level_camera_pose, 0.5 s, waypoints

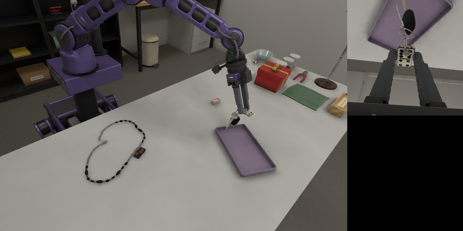R 279 452 602, 32 89 -34, 72 0 69, 28. Camera 1370, 4 64 77, 100 -6 0
R570613401532589466572500569028

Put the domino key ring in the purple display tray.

R570619400532589467572500570021
